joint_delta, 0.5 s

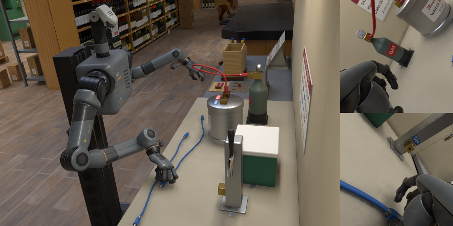R joints -10 48 -54 124 -29 -99 89, 341 -270 10, -4 -35 -93, 82 -54 17, 18, tips 17 23 108, 26 70 109, 6 44 75, -13 40 66. L joints -21 47 36 115 73 -66 -47, 444 551 192, 29 22 -93, -83 54 -13, 18, tips 17 -22 108, 26 -70 109, 6 -44 75, -13 -40 66. Torso joints 681. Base. Camera 611 -1353 872, -18 89 -42, 98 16 -9

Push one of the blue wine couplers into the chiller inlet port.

R504500507494507507497501t500499500i500500500m500500500r500500500 Lt500500500i500499500m500500499r500500500 B500500500
